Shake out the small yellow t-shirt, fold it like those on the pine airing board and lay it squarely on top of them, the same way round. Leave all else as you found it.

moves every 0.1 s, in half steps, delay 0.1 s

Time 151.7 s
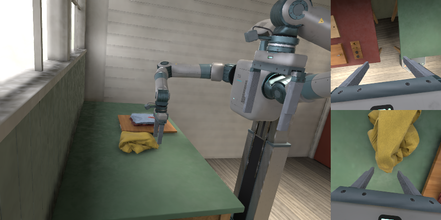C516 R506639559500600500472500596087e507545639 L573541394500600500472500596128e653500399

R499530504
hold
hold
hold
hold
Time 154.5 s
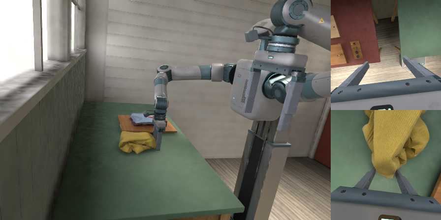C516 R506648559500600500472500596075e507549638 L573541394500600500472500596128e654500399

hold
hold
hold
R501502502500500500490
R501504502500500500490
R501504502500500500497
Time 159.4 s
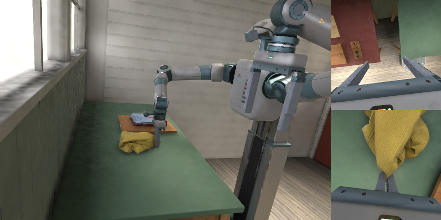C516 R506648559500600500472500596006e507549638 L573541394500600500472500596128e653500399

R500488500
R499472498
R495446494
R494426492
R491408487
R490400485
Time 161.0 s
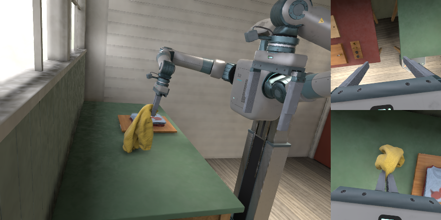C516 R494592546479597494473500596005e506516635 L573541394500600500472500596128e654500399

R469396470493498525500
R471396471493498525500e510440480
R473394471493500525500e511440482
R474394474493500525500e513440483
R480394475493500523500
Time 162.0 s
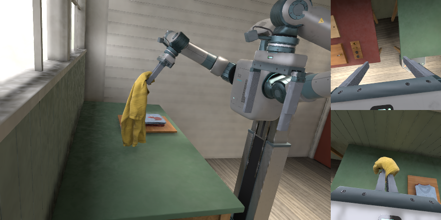C516 R484546534443581484473500596005e512491629 L573541394500600500472500596128e654500399

R493386479491500533500
R495386482491500533500e524446488
R495386480491500533500e526446489
R497384482491500533500
R497384480491500533500
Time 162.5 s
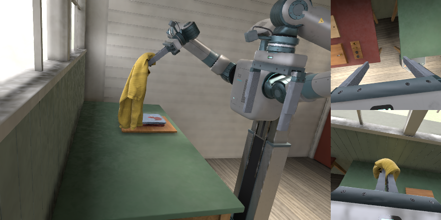C516 R482522529426564479473500596005e518479627 L573541394500600500472500596128e653500399

R499386483491498533500
R500396485491498531500
R501408488492500527500
R502428492494500521500
R502448494496500515500
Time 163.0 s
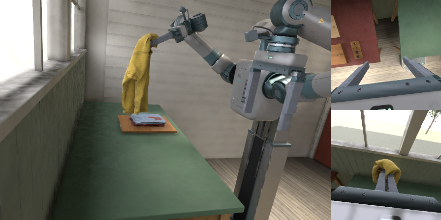C516 R482501525414546476472500596005e523471625 L573541394500600500472500596128e653500399

R502472499
R501486502
R501494504499500502500
hold
hold
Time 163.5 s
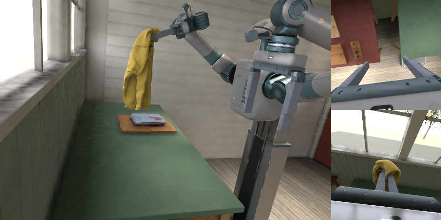C516 R482497525413542475472500596005e523469625 L573541394500600500472500596128e653500399

R503498503
hold
hold
R505498506
hold
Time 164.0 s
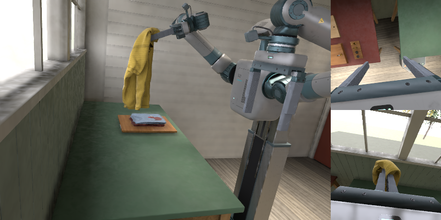C516 R482497524413542475472500596005e523469625 L573541394500600500472500596128e653500399

R503498505
hold
hold
hold
hold
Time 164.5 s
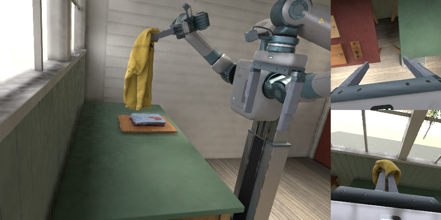C516 R482497525413542475472500596005e523469625 L573541394500600500472500596128e653500399

R503498503
hold
hold
hold
hold
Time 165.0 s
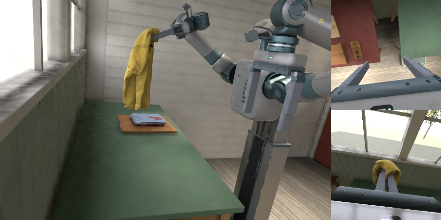C516 R482497525413542475473500596005e523469625 L573541394500600500472500596128e653500399

hold
hold
hold
hold
hold
hold
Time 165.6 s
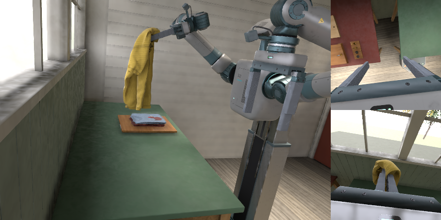C516 R482497525413542475472500596005e523469625 L573541394500600500472500596128e653500399

hold
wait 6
R503506503501500496500
R505514504503500490500
R505526504505500483500
R507534506507500475500
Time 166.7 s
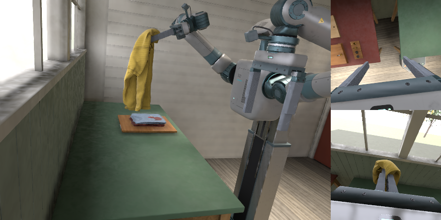C516 R483500525415547476473500596005e523470624 L573541394500600500472500596128e653500399

R508542507509500469500
R510548507510500465500
R511552505511498463500
R513552506511498463500
R513550506511500463500
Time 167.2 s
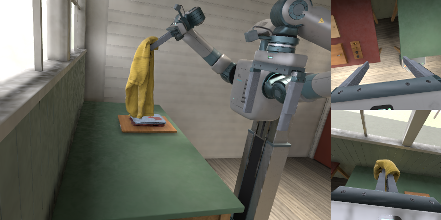C516 R484510525430568480472500596005e521473623 L573541394500600500472500596128e653500399

R513550506511500463500
R513550506511500463500
R513548506509500463500
R514548508509500463500e485524479
R514548508511500463500e486524477
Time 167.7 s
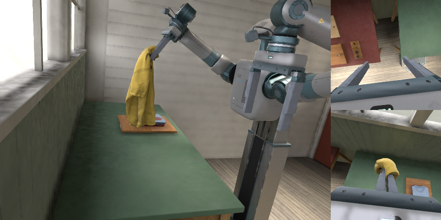C516 R487521526452587486472500596005e517478619 L573541393500600500472500596128e653500399

R514548508511500463500
R515546506511500463500
R513542506509500467500
R513536506508500471500
R510526507506500479500
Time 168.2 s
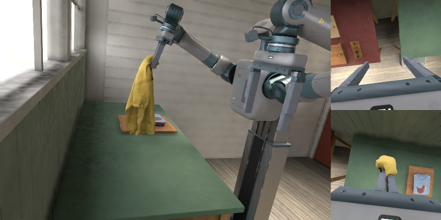C516 R489532527476597493472500596005e514484614 L573541393500600500472500596128e654500399

R509516505504500485500
R505508504
R503502503501500496500
hold
hold
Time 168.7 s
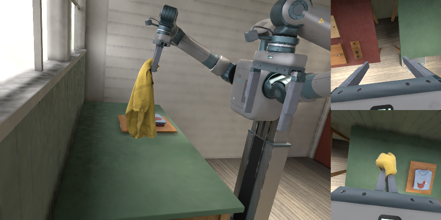C516 R490534527483598495472500596005e513486613 L573541394500600500472500596128e654500399

hold
hold
hold
R501498504
hold
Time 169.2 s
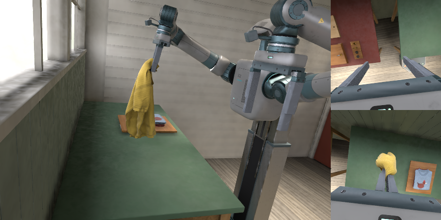C516 R490534527483598495472500596005e513486613 L573541394500600500472500596128e654500399

hold
hold
R478428496493500523500
R464388494489498537500
R507490504498498506500e503494505
R557622519509500467500e470564502
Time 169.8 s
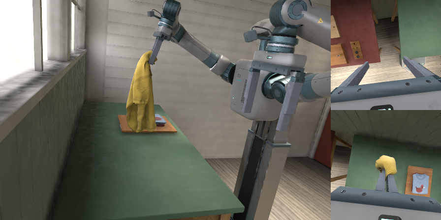C516 R488527527475597493472500596005e516481614 L573541394500600500472500596128e654500399

R522560510504500485500e484532497
R464418494493500523500e520460495
R486452498495500511500e511476497
R548580514507500477500
R523542509503500490500
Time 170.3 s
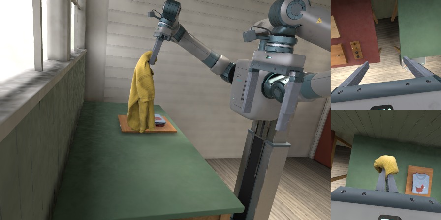C516 R490532527479598494472500596005e514485614 L573541394500600500472500596128e654500399

R464414494493500523500
R482454499497500510500
R547594516508500471500e475554493
R547614516509500467500
R503520505503500490500
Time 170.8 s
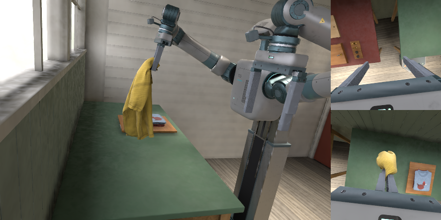C516 R493540528486599496472500596005e512489614 L573541394500600500472500596128e654500399

R480452498498500508500
R490456499
hold
hold
hold
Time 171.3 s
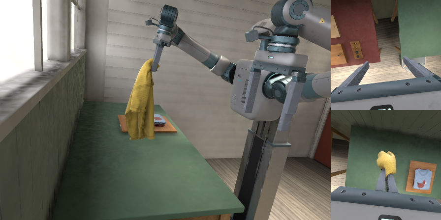C516 R490534527483598495472500596005e513486613 L573541394500600500472500596128e654500399

hold
hold
hold
R503496503
hold
